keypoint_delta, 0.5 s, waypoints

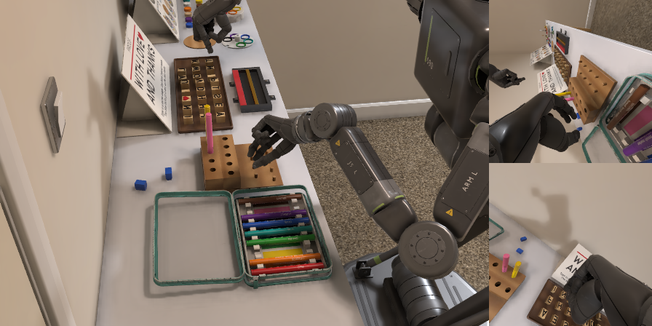R -91 599 1264, 0 100 0, -99 0 -13, 0, tips 21 44 80, 18 47 124, 6 44 75, -10 40 67, -22 39 60. L 21 728 973, -73 67 -15, 16 -5 -99, 20, tips 15 -30 125, 24 -64 126, 6 -65 126, -10 -40 66, -22 -40 59. Base. Camera 851, -1 61 80, 100 1 0

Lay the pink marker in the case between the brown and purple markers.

R502500501496501500496500500t500501500i500501500m500500500r500500501l500500501 L486541614444401503445398512t500500500i500500500m500500500r500500500l501501501 B500500500
